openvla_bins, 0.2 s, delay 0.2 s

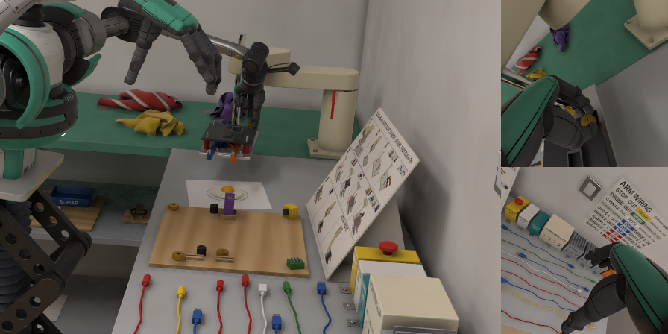R -113 -124 1194, -7 95 31, 99 9 -4, 96, tips 15 -12 123, 21 106 124, 4 106 125, -13 107 122, -28 104 102. L 9 -123 2268, -7 95 31, 5 31 -95, 14, tips 18 -31 124, 24 -58 125, 6 -62 125, -10 -40 60, -21 -40 54. Base. Camera 713, 8 -95 -31

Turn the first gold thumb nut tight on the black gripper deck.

128 128 128 128 128 128 255 128 128 128 128 128 128 128 128 128 128 128 128 128 128 128 128 128 128 128 136 131 35 130 135 130 129 126 128 128 124 128 128 128 129 128 128 129 128 128 128
